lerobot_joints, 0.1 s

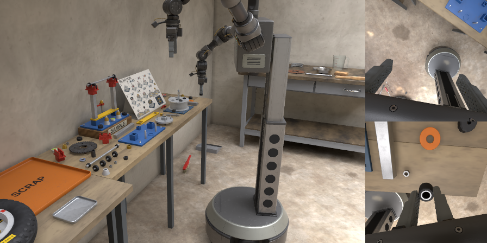R joints 67 75 -109 92 -48 -7 107, 354 -574 92, 0 0 -100, -2 -100 0, 24. L joints -27 139 39 112 -71 39 147, 450 373 541, 0 0 -100, 0 -100 0, 110. Torso joints 908. Base. Camera 241 1953 785, 10 -93 -35, -99 -10 0
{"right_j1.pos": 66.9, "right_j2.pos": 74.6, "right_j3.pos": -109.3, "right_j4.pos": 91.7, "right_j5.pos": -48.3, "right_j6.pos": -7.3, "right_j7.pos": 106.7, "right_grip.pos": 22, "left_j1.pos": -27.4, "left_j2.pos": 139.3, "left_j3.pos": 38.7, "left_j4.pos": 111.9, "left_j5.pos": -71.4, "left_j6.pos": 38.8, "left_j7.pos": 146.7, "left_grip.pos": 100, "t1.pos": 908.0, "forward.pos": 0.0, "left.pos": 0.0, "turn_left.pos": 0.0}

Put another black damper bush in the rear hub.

{"right_j1.pos": 73.7, "right_j2.pos": 72.9, "right_j3.pos": -108.4, "right_j4.pos": 94.6, "right_j5.pos": -56.5, "right_j6.pos": -7.3, "right_j7.pos": 111.5, "right_grip.pos": 0, "left_j1.pos": -27.8, "left_j2.pos": 139.5, "left_j3.pos": 38.6, "left_j4.pos": 111.3, "left_j5.pos": -71.3, "left_j6.pos": 38.8, "left_j7.pos": 146.4, "left_grip.pos": 100, "t1.pos": 907.9, "forward.pos": 0.2, "left.pos": 0.0, "turn_left.pos": 0.0}
